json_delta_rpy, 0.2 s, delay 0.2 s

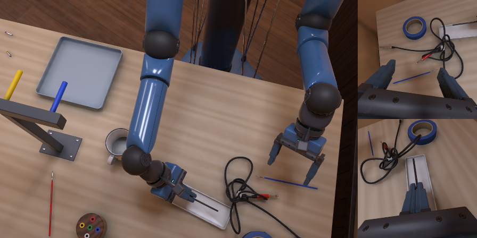R 657 -179 67, 32 62 -72, 89 -46 0, 3. L 599 89 154, 59 -16 -79, -59 -76 -28, 94. Base. Camera 765 -217 1004, -35 1 -94, 1 100 0

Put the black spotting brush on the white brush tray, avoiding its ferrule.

{"right": {"position": {"x": 4.3, "y": 6.0, "z": -7.3}, "grip": 0.00}}
